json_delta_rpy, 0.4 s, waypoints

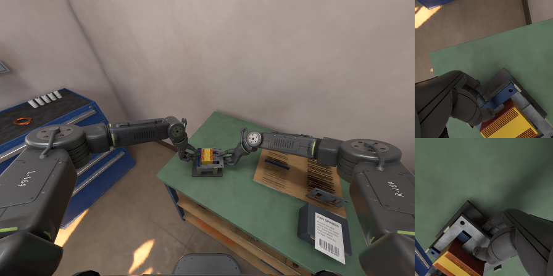R 533 -59 912, 0 97 -26, 0 -26 -97, 14, tips 12 26 104, 19 53 105, 5 53 105, -9 34 51, -18 33 48. L 533 55 929, 0 -77 -64, 2 -64 77, 14, tips 13 -27 105, 20 -52 105, 5 -53 106, -8 -34 53, -18 -34 48. Base. Head 0 46. Camera 136 0 1460, 69 0 -72, 0 -100 0

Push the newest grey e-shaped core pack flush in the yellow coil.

{"right": {"position": {"x": -0.1, "y": -10.1, "z": 0.4}, "rotation": {"roll": -1.5, "pitch": 0.0, "yaw": 0.1}, "thumb": {"thumb_x": -0.8, "thumb_y": 0.0, "thumb_z": 0.0}, "index": {"index_x": 0.0, "index_y": -0.3, "index_z": -0.1}, "middle": {"middle_x": 0.0, "middle_y": 0.0, "middle_z": -0.1}, "ring": {"ring_x": 0.0, "ring_y": 0.0, "ring_z": 2.4}, "little": {"little_x": 0.5, "little_y": 0.4, "little_z": 0.1}}, "left": {"position": {"x": 0.6, "y": 5.9, "z": -1.9}, "rotation": {"roll": -4.5, "pitch": -0.3, "yaw": -0.9}, "thumb": {"thumb_x": -0.8, "thumb_y": 0.7, "thumb_z": 0.1}, "index": {"index_x": 0.0, "index_y": -0.1, "index_z": 0.0}, "middle": {"middle_x": 0.0, "middle_y": 0.1, "middle_z": -0.1}, "ring": {"ring_x": -0.1, "ring_y": -0.1, "ring_z": 1.2}, "little": {"little_x": -0.3, "little_y": 0.8, "little_z": 2.5}}, "base": {"forward": -0.4, "left": -0.4, "turn_left": 0.1}, "head": {"pan": 0.1, "tilt": 0.0}}
